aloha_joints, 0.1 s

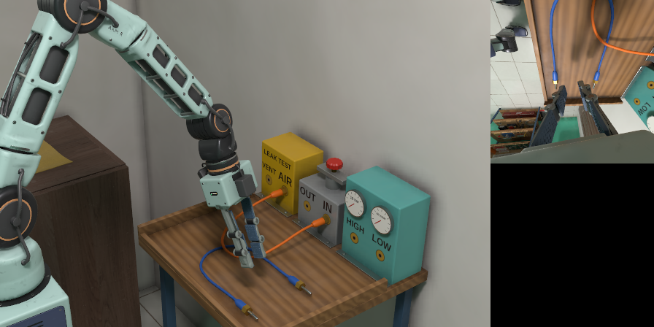R joints -15 28 -18 118 -22 30 90, 487 -92 104, 12 -33 -94, 95 32 1, 30. Torso joints 400. Base. Camera -257 -1127 999, 51 72 -48, 82 -58 0
[-0.266, 0.484, -0.313, 2.054, -0.384, 0.531, 1.567, 0.21, 0.400, 0.000, 0.000, 0.000]

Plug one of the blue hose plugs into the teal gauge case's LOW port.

[-0.294, 0.499, -0.357, 2.089, -0.348, 0.540, 1.684, 0.21, 0.400, 0.000, 0.000, 0.000]
